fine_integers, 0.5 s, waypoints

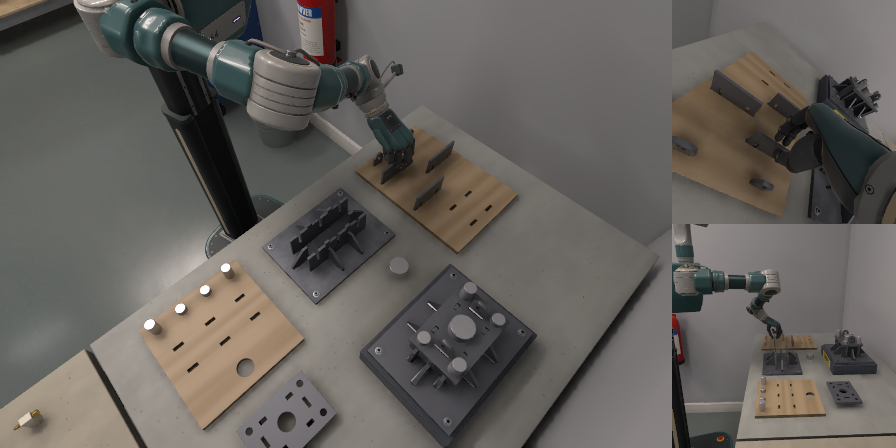R 501 107 914, 7 -1 -100, 97 -25 7, 10, tips 16 33 124, 24 59 125, 6 59 125, -10 40 66, -22 39 59. Base. Camera 730 -512 1641, -30 44 -84, 85 53 -2
50080,10708,91432,24383,18965,812,1026,1553,3347,12423,2394,5851,12538,619,5896,12548,-965,4041,6603,-2158,3901,5941,0,0,0

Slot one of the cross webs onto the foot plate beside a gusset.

50124,10634,90809,24383,18949,834,0,1640,4637,12112,2279,4965,12389,576,5064,12336,-965,4042,6461,-2100,3901,5843,-45,-28,-3
